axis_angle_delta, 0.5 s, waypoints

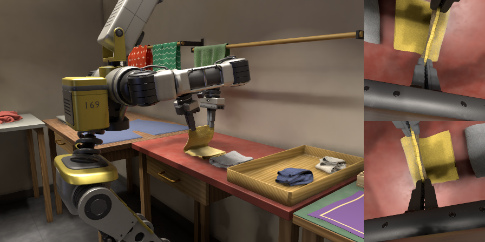R 364 1 878, 29 1 -96, 5 -100 0, 4. L 464 5 878, -9 0 -100, -5 100 0, 3. Base. Camera -314 -994 1130, 52 83 -18, 84 -54 -2

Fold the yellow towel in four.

right position: 0.2 -4.6 -3.8; rotation: 1.00 0.02 0.00 5.3; gripper: 0.1
left position: 0.2 -4.6 -3.7; rotation: 1.00 -0.02 0.00 5.4; gripper: 0.2
base: 0.0 0.0 0.0
